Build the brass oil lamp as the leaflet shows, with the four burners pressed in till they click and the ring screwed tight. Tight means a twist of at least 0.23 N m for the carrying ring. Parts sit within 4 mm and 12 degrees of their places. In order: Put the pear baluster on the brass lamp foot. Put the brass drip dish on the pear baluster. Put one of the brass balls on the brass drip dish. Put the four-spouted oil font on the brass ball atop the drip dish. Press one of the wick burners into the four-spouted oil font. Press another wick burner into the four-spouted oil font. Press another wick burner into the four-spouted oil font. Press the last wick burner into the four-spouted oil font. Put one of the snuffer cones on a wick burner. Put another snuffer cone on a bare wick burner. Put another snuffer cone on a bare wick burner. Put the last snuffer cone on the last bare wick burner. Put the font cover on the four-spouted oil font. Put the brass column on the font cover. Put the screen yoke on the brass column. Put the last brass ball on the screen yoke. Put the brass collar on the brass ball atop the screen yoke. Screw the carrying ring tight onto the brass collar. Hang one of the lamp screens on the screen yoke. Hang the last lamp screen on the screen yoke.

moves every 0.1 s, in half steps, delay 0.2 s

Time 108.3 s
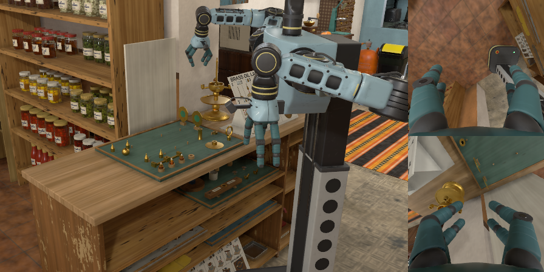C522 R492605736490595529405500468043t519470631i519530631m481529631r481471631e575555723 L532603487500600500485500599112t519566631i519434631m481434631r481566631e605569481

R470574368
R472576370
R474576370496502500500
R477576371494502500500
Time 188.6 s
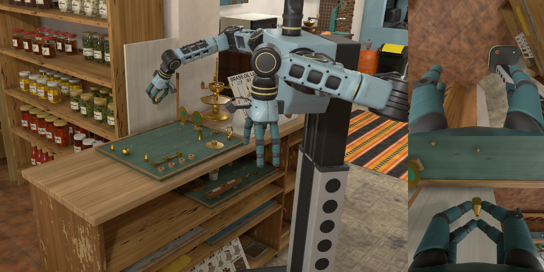C522 R446641722463587534431500427011t519488631i519515631m481507628r481495628e535574724 L532604487500600500485500599112t519566631i519434631m481434631r481566631e605569481

R589456616500536498500
R591458616500532498500
R591462616500528500500e570458501
R591464616500524500500e570462497
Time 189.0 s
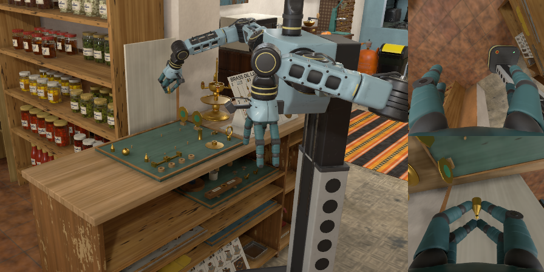C522 R461633743473587542416500446011t519488631i519515631m481507628r481495628e550564727 L532604487500600500485500599112t519566631i519434631m481434631r481566631e605569481

R593468616500522500500e568470495
R593472616500520500500
R593474618502520500500
R593480618502518500500
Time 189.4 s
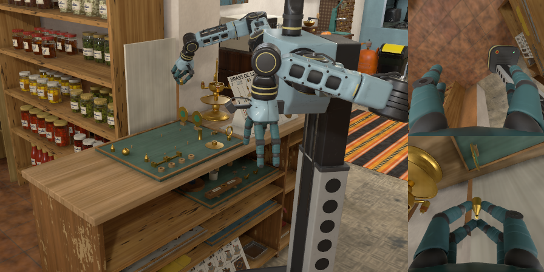C522 R476627761478587544410499457011t519488631i519515631m481507628r481495628e561558726 L532603487500600500485500599112t519566631i519434631m481434631r481566631e605569481

R593484618502516500500
R586494610500516500500
R577502599500514500500
R560512576500512498500
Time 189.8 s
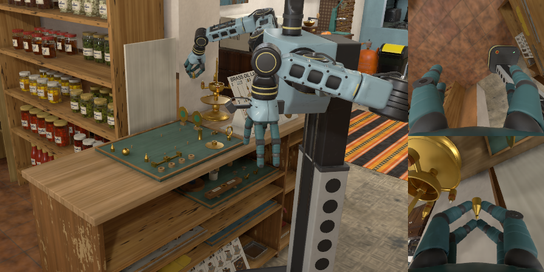C522 R489625778482587546406499465011t519488631i519515631m481507628r481495628e566555725 L532603487500600500485500599112t519566631i519434631m481434631r481566631e605569481

R540518549
R520516525502506500500
R509510509
hold
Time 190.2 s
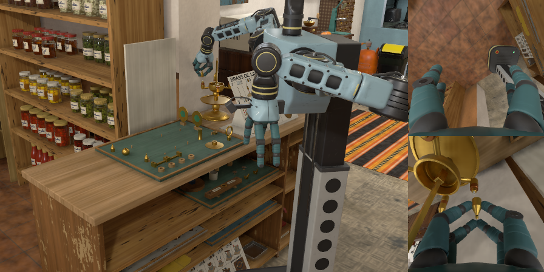C522 R499628790485587547404500471011t519488631i519515631m481507628r481495628e568556725 L532603488500600500485500599112t519566631i519434631m481434631r481566631e605569481

hold
Ri500482492
hold
hold
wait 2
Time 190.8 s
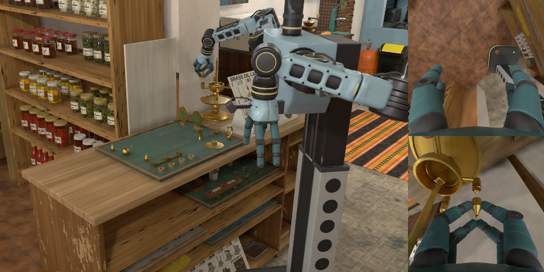C522 R499628791486587548404500472010t519488631i519515631m481507628r481495628e568556725 L532603487500600500485500599112t519566631i519434631m481434631r481566631e605569481

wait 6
R502502496
R502506494498498498500
R502510494
R502512496
R502512498500500500500
R500514498
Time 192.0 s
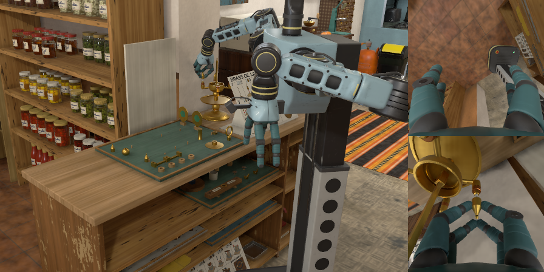C522 R499630790486587547404500471010t519488631i519515631m481507628r481495628e567556725 L532603487500600500485500599112t519566631i519434631m481434631r481566631e605569481

R500516498
R500518498
R502518500
R502516500
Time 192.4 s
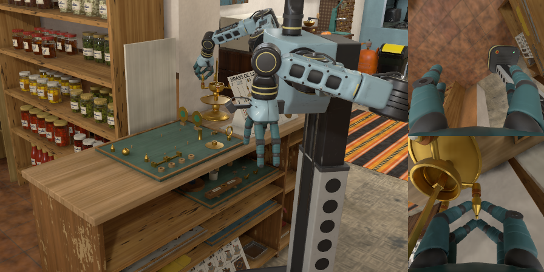C522 R499632790486587547404500471010t519488631i519515631m481507628r481495628e566556725 L532603487500600500485500599112t519566631i519434631m481434631r481566631e605569481

hold
hold
hold
hold
